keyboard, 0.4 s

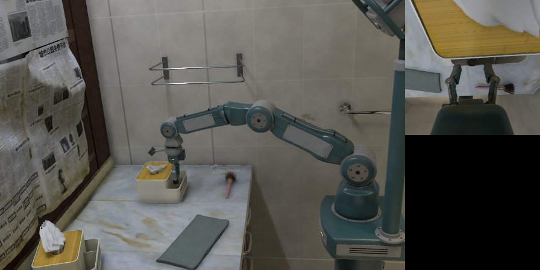R -161 769 1586, 0 100 0, 17 0 99, 42. Base. Camera 873, -3 36 93, 100 7 0

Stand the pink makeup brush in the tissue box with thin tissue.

> d32 r6 w8 k6 e12 l4
